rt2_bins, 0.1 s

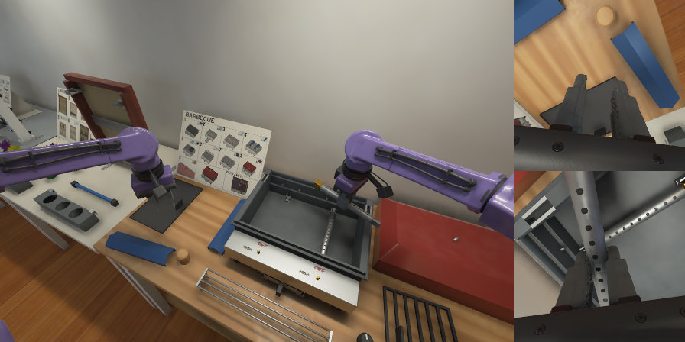R 609 -147 951, 8 -6 -100, -79 60 -10, 20. L 466 364 964, 0 0 -100, -60 80 0, 29. Base. Camera 133 19 1443, 74 17 -65, 22 -98 0

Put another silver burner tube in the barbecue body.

0 128 137 128 128 128 150 254 128 128 128 128 128 128 176 128 128 128
